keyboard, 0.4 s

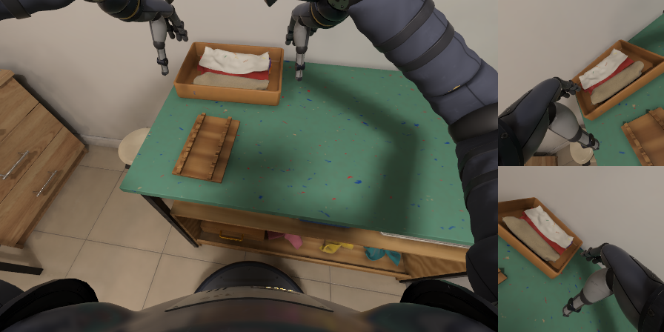R 104 286 472, -3 99 10, -6 -11 99, 96, tips 15 -12 123, 21 106 124, 4 106 126, -13 107 121, -28 104 102. L -174 286 490, 4 99 10, -21 10 -97, 96, tips 15 12 123, 21 -106 124, 4 -106 125, -13 -106 121, -28 -102 104. Base. Head 0 58. Camera 1260, 0 85 53, 100 0 0

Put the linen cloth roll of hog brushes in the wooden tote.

R> d8 r3 s39 L> d16 r3 s38
